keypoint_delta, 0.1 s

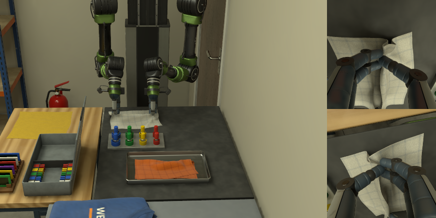R -212 1003 1871, 0 100 2, 1 -2 100, 0, tips 0 -3 140, 12 6 144, -12 3 145. L -31 1008 1881, 0 100 1, 2 1 -100, 0, tips 0 4 140, 12 -6 143, -12 -6 143. Base. Camera 1868, 1 46 89, 100 -2 0

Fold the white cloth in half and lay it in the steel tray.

R500500500500500501500500501t500517491i500484491m500481490 L498500493503499502503499502t500483490i500515493m500515493
